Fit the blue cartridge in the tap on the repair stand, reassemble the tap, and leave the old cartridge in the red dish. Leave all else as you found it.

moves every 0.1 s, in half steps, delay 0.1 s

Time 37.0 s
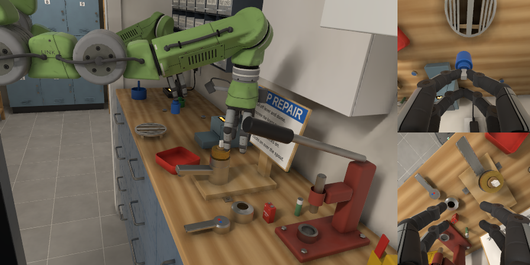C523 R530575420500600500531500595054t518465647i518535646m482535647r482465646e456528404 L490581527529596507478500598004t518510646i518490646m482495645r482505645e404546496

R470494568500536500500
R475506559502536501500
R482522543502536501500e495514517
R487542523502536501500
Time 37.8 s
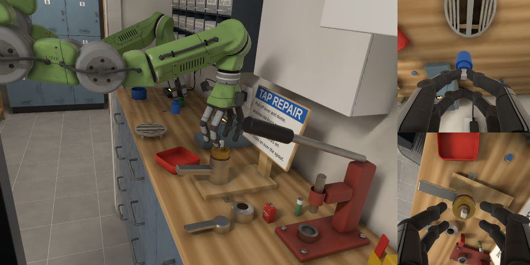C523 R524586438500600499577501564054t518465647i518535646m482535647r482465646e453538411 L490581527529596507478500598004t518510646i518490646m482495645r482505645e404546496

R497530497501538498500
R496518499500528500500
R496506499500514500500
hold
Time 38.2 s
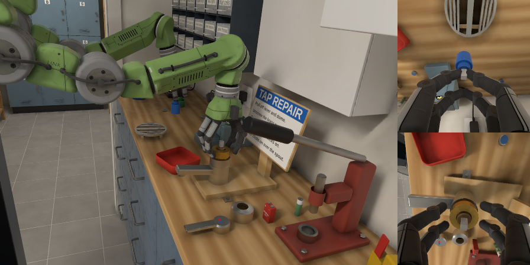C523 R523592438499600500590500544054t518465647i518535646m482535647r482465646e452541411 L490581527529596507478500598004t518510646i518490646m482495645r482505645e404546496

hold
hold
Rt500506500i500495500m500494500r500505500
Rt500511500i500489500m500489500r500511500
Rt500512500i500488500m500488500r500512500
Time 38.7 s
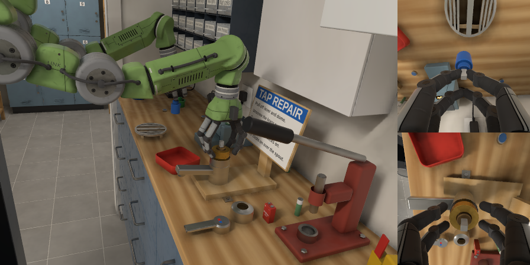C523 R524592438500600500590500544044t518470647i518531647m482530647r482470647e452541411 L490581527529596507478500598004t518510646i518490646m482495645r482505645e404546496

Rt500504499i500494499m500494499r500506499
Rt500516494i500477492m500475491r500523492
Rt500530485i500459478m500456476r500542477
Rt500538478i500449465m500446462r500552464
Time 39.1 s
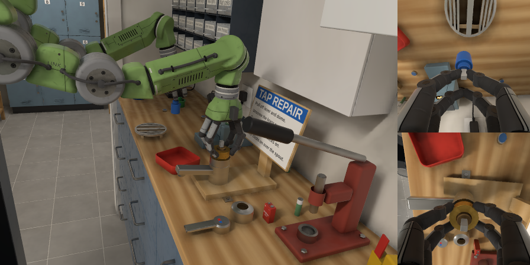C523 R524592438500600500590500544028t519478645i518522645m482524646r482477646e452541411 L490581527529596507478500598004t518510646i518490646m482495645r482505645e404546496

Rt499531483i500456473m500453470r500546471
R496496499500476500500t498525488i500463479m500459477r500540478
R496496499500434500500t498522490i500466482m500463481r500536481
R497496497500402500500t498522490i500467483r500536482
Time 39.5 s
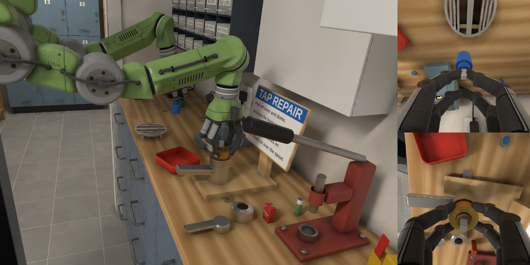C523 R524592438500600500579500561025t520480644i518521645m482523645r482478645e452541410 L490581527529596507478500598004t518510646i518490646m482495645r482505645e403546496

R497496497500392500500t498523489i500464481m500461479r500538480
R497496497500392500500t498527487i500460477m500457475r500542476
R497496495500390500500t498530484i500457473m500453471r500546471
R497496495500390500500t498531483i500455471m500452469r500547469e502476499
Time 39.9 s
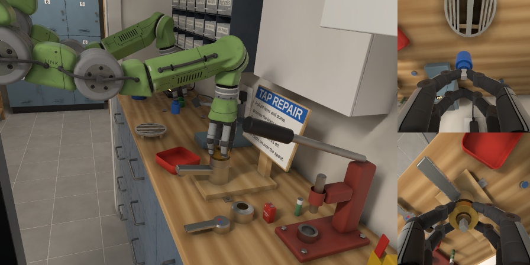C523 R524592437500600500523500597024t520480645i518521645m482523645r482478645e451539410 L490581527529596507478500598004t518510646i518490646m482495645r482505645e403546496

R499496496500390500500
R499496496500390500500i500456472m500453470r500546471
R499496496500390500500t498530484
R501496496500392500500
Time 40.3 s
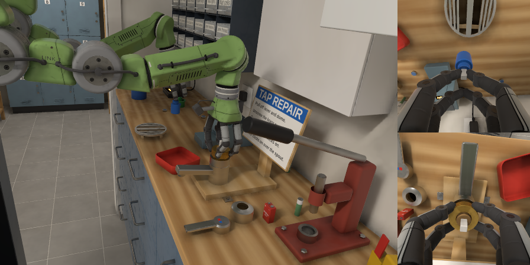C523 R524592437500600500446500584024t520481644i518521645m482522645r482478645e451535410 L490581527529596507478500598004t518510646i518490646m482495645r482505645e403546496

R501496496500392500500i501457473m501454471r501545472
R501496496501390498500
R501496496501390498500t498529484i501457473r501545472
R503496497500390500500e504474501
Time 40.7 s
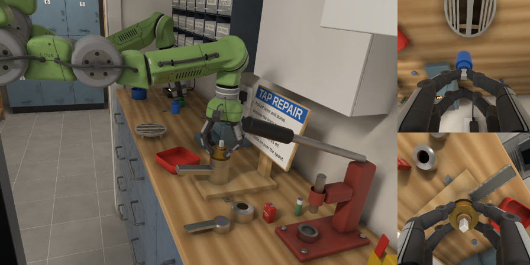C523 R524592437500600500402500522024t520481644i518521645m482523645r482478645e451532410 L490581527529596507478500598004t518510646i518490646m482495645r482505645e404546496

R502496499500390500500
R502496499501390498500
R502496499501390498500i501456472m501453470r501546470e502494501
R502496499501390498500e504506501 Le502500501
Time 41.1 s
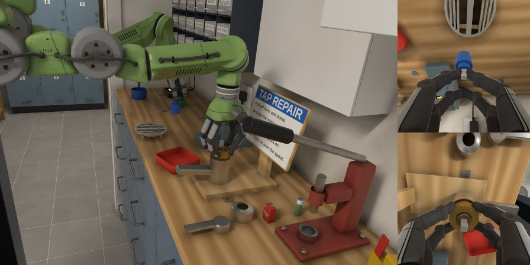C523 R524592437500600500416500446024t520481644i518521645m482523645r482478645e452528410 L490581527529596507478500598004t518510646i518490646m482495645r482505645e404546496

R502496501501390498500i501456472m501453470r501546471
R502496501501390498500e503498503
R502496501501390498500e503500503 Le502498501
R500496500501390498500
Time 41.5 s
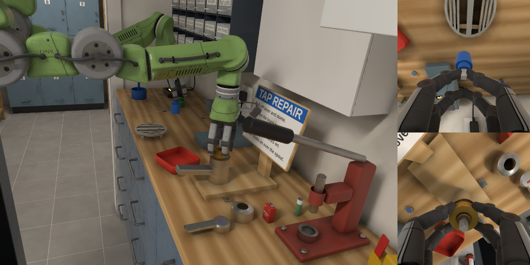C523 R524592437500600500488500401024t520481644i518521645m482523645r482478645e452529410 L490581527529596507478500598004t518510646i518490646m482495645r482505645e404546496

R499496502500390500500
R499496502500414500500
R500496500501456498500
Ri501456472m501453470r501546471
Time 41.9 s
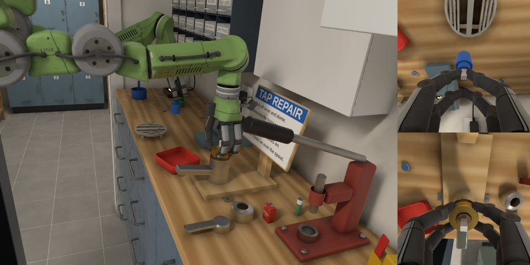C523 R524592437500600500544500410024t520481644i518521645m482523645r482478645e452527410 L490581527529596507478500598004t518510646i518490646m482495645r482505645e404546496

Ri501456472m501453470r501546471
Ri501456472m501453470r501546471
Rt499516494i501475489m501473489r501526489
Rt500499500i500499500m500499500r500501500
Ri500501500m500501500r500499500
Rt500499500i500501500m500501500r500499500
Rt500499500i500501500m500501500r500499500
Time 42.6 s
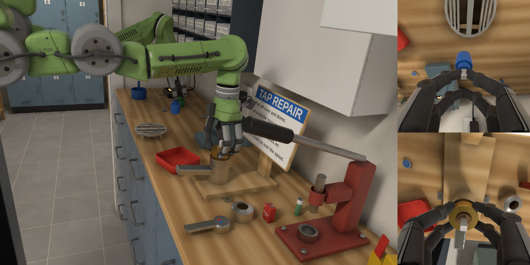C523 R524592437500600500546500411028t520478645i518522645m482525646r482476646e452527410 L490581527529596507478500598004t518510646i518490646m482495645r482505645e404546496

Rt500498500i500502500m500501500r500499500
Rt499493500i500507500m500505500r500495500
Rt499492501i500508501m500505500r500494501
Ri500506501r500494501
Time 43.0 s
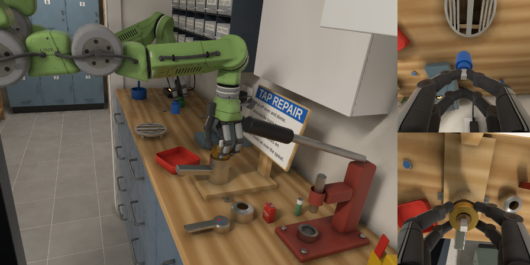C523 R524592438500600500546500411034t520475645i518525645m482528646r482473646e451527410 L490581527529596507478500598004t518510646i518490646m482495645r482505645e404546496

Rt499497501r500498500
R496498499500524500500
R496498499500568500500r500501500
R497500497500600500500
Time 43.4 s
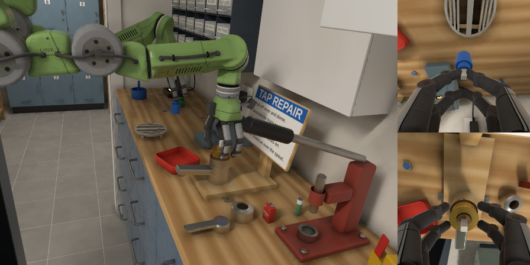C523 R524592438500600500540500408046t518469646i518531646m482532646r482468646e451527410 L490581527529596507478500598004t518510646i518490646m482495645r482505645e404546496

R497500497500612500500
R497498497500612500500
R497498497500612500500
R497500497500612500500
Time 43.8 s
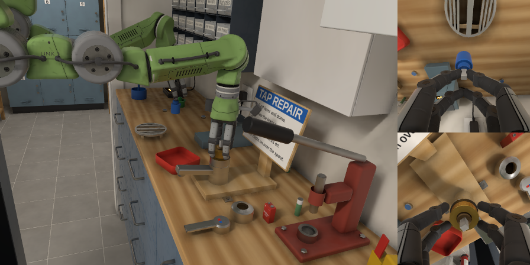C523 R524592438500600500466500406046t518469646i518531646m482532646r482469647e451531410 L490581527529596507478500598004t518510646i518490646m482495645r482505645e404546496

R497500497500614500500
R498498499500614500500
R498498499500614500500
R498498499500612500500
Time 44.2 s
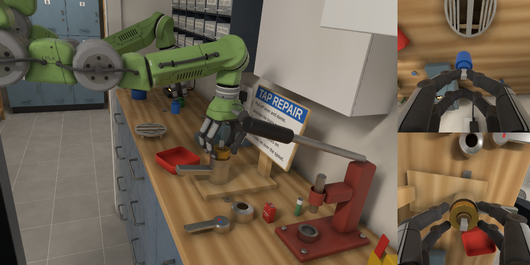C523 R524592437500600500408500460046t518469646i518531646m482532646r482469647e452535410 L490581527529596507478500598004t518510646i518490646m482495645r482505645e404546496

R498498499500612500500
R499498498500612500500
R496500499500614500500
R496500499500614500500
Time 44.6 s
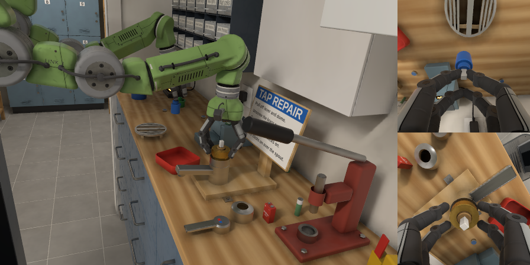C523 R524592437500600500412500548046t518469646i518531646m482532646r482469647e452539410 L490581527529596507478500598004t518510646i518490646m482495645r482505645e404546496

R498498499500612500500
R499498498500612500500
R499498498500612500500
R498498499500614500500
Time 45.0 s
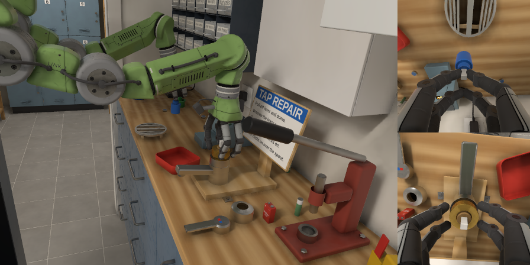C523 R524592437500600500465500594046t518469646i518531646m482532646r482469647e452542410 L490581527529596507478500598004t518510646i518490646m482495645r482505645e404546496

R498498499500614500500
R496500499500612500500
R499498498500612500500
R498498499500612500500
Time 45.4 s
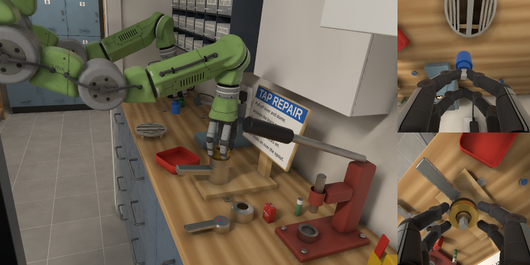C523 R524592437500600500553500585046t518469646i518531646m482532646r482469647e453546411 L490581527529596507478500598004t518510646i518490646m482495645r482505645e404546496

R499498498500614500500
R496498499501588498500
R497500497501546498500
hold
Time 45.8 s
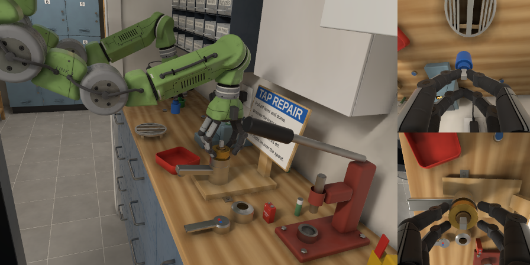C523 R524592437500600500594500534046t518469646i518531646m482532646r482469647e453547411 L490581527529596507478500598004t518510646i518490646m482495645r482505645e404546496

R498498499
hold
R498498499t500505500i500495500m500495500r500505500
Rt500510500i500490500m500489500r500510500
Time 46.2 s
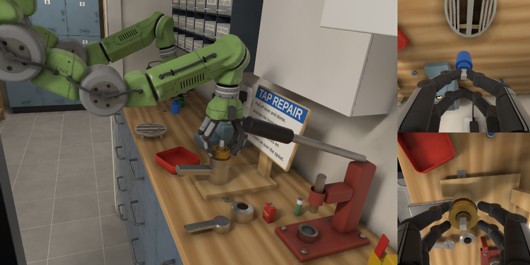C523 R524592437500600500596500529046t518469646i518531646m482532646r482469647e453548411 L490581527529596507478500598004t518510646i518490646m482495645r482505645e404546496

Rt500509498i500485497m500485497r500515497
Rt500499500i500499500m500499500r500501500
Rt500506498i500490497m500492498r500510497
Rt500523492i500468486m500469487r500533486
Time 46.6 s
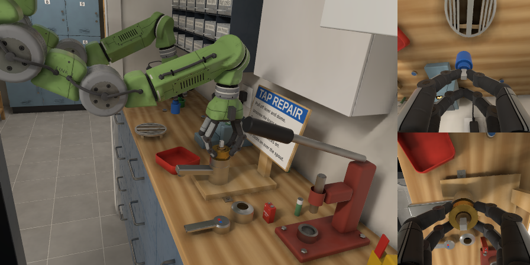C523 R524592437500600500596500529034t518474646i518525646m482524646r482474647e453548411 L490581527529596507478500598004t518510646i518490646m482495645r482505645e404546496

Rt500537481i500451469m500452470r500550469
Rt500540477i500447462m500449463r500553462
R498496499500476500500t499537478i500449464m500451465r500551464
R498496499500432500500t498534481i500451468m500454469r500548468
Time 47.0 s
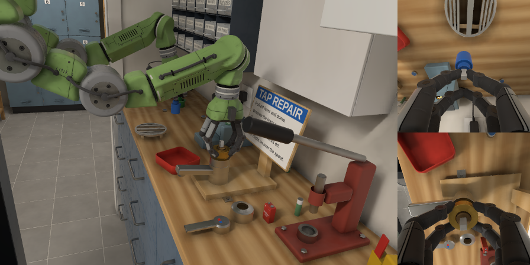C523 R524592437500600500595500530027t520479645i518522645m482520645r482479645e453548411 L490581527529596507478500598004t518510646i518490646m482495645r482505645e404546496

R498496499500400500500t497532483i500453471m500456472r500545471
R498496499500388500500t498531484i500455473m500457474r500544473
R498496499500388500500t498530485i500456474m500459475r500543475
R498496499500386500500r500542475
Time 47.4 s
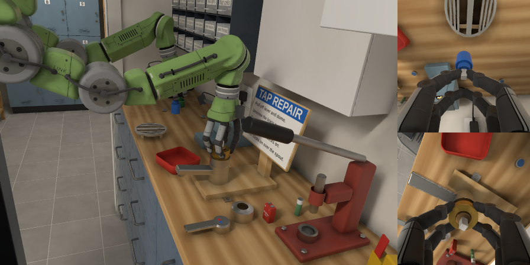C523 R524592437500600500544500590027t521479645i518522645m482520645r482479645e453546411 L490581527529596507478500598004t518510646i518490646m482495645r482505645e403546496

R498496499500386500500t497529485i501457475m501460476r501541476
R498496499500386500500t497529486i501458476m501460477e502476501
R498496499500386500500 Le504506501
R499496498500388500500
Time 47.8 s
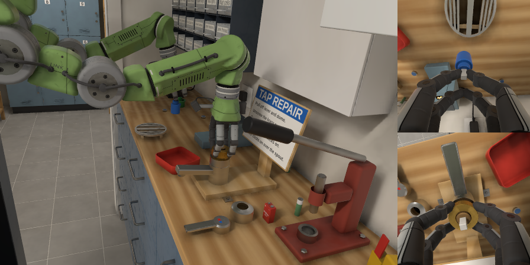C523 R524592438500600500474500597027t520479645i518522645m482520645r482479645e453543411 L490581527529596507478500598004t518510646i518490646m482495645r482505645e403545496

R499496498500388500500
R498496499500388500500i501458476m501460477r501541477
R498496499500386500500 Li500532481
R499496498501386498500t498528486i501458476m501460477r501540477
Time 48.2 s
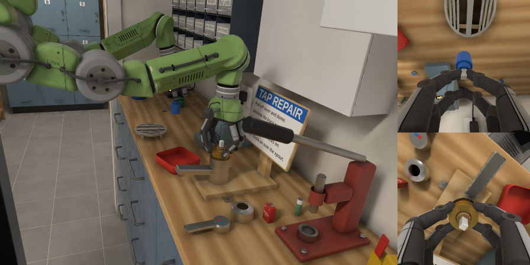C523 R524592438499600500412499548027t520479645i518522646m482520645r482479645e452540410 L490581527529596507478500598004t518510646i518490646m482495645r482505645e404546496

R501496498501386498500i501458476m501461477r501540477
R501496498500388500500i501458476m501460477r501540477
R500496500500388500500t498529486i501458476m501460477r501541477
R500496500501386498500i501457476m501460477r501541477
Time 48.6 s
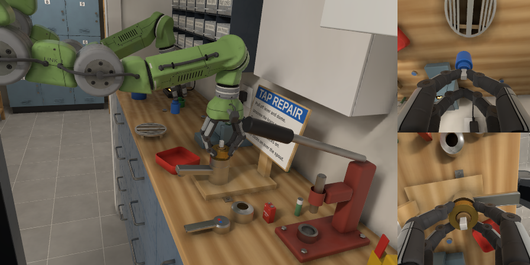C523 R524592438499600500405499469027t520479645i518522645m482520645r482479645e452537410 L490581527529596507478500598004t518510646i518490646m482495645r482505645e404546496

R500496500501386498500i501457476m501460477r501541477
R500496500500386500500t498528486i502458476m502460477r502540477
R500496500500388500500i502458476m502460477r502540477
R500496500501388498500i502458476m502461477r502540477
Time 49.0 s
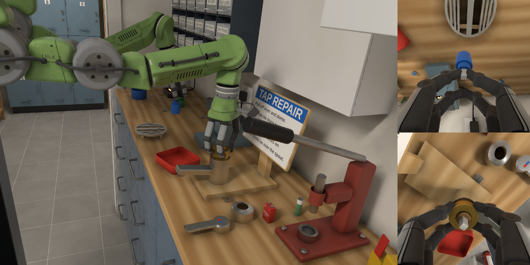C523 R523592437499600500457499410027t520479645i518522646m482520645r482479645e452534410 L490581526529596507478500598004t518510646i518490646m482495645r482505645e404546496

R500496500501386498500i502458476m502460477r502540477e500476500
R500496500500386500500i502458476m502460477r502540477
R500496500500410500500i502458476m502460477r502540477
R500496500502454501500i502458476m502460477r502541477
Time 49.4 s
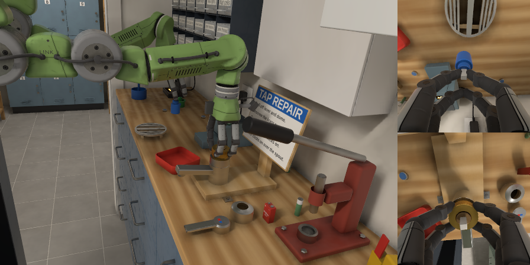C523 R524592437500600499535500406027t520479645i518522645m482520645r482479645e451529410 L490581526529596507478500598004t518510646i518490646m482495645r482505645e404546496

Ri502458476m502460477r502541477
Ri502458476m502460477r502541477
Ri502458476m502460477r502541477
R498498499500500500500i502458476m502460477r502541477 L498494499
Ri502458476m502460477r502541477
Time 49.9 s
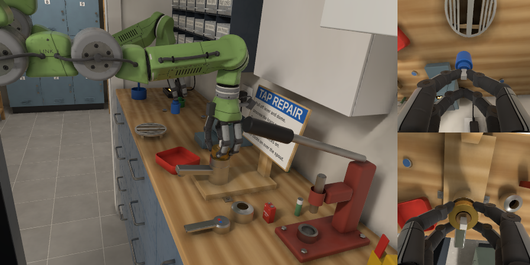C523 R524592437499600500546500411027t520479645i518522645m482520645r482479646e451529410 L490581527529596507478500598004t518510646i518490646m482495645r482505645e404546496

Ri502458476m502460477r502541477
Ri502458476m503460477r503541477
Rt499518493i502472489m502474489r502527489
Rt500503499i500495499m500495499r500505499
Rt500499500i500501500m500501500r500499500
Rt500499500i500501500m500501500
Rt499499500i500501500m500501500r500499500
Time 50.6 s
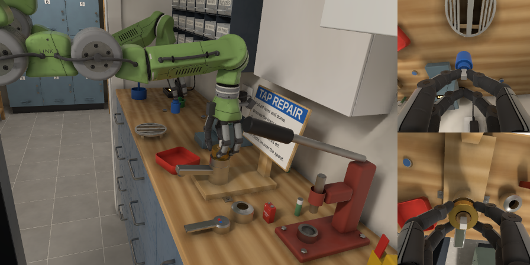C523 R524592437499600500546500411032t521477646i518525646m482523646r482476646e451528410 L490581527529596507478500598004t518510646i518490646m482495645r482505645e404546496

Rt499498500i500501500m500501500r500499500
Rt499493500i500506500m500507500r500493500
Rt499491500i500507500m500509500r500492500
Rt499494501i500506500m500508500r500493500
Rt499498501i500502500m500503500r500497500
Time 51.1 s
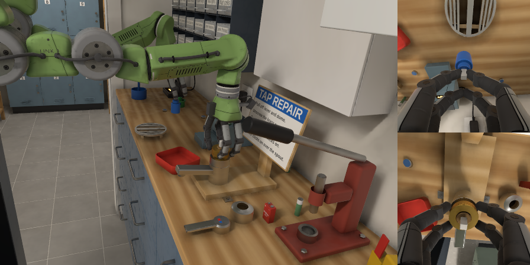C523 R524592437499600500546500411046t519469646i518530646m482530646r482470646e451529410 L490581527529596507478500598004t518510646i518490646m482495645r482505645e404546496

R496496499501518498500
R498496499501560498500t500501500r500501500
R500498500500596500500
R500498500500610500500
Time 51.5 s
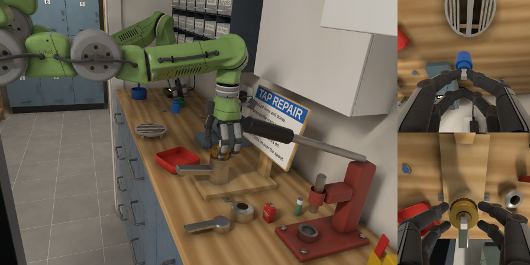C523 R524591437500600500520500402047t519468647i518532646m482532646r482468646e451530410 L490581527529596507478500598004t518510646i518490646m482495645r482505645e404546496

R499500498500612500500
R497500497500614500500
R498498499500614500500
R498498499500614500500
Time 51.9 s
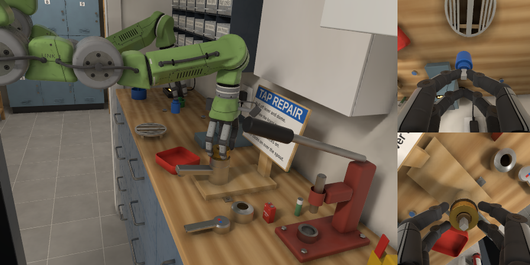C523 R524592437500600500451500413047t519468646i518532646m482532646r482469646e451533410 L490581527529596507478500598004t518510646i518490646m482495645r482505645e404546496

R498498499500612500500
R498498499500612500500
R498498499500612500500
R496500499500612500500
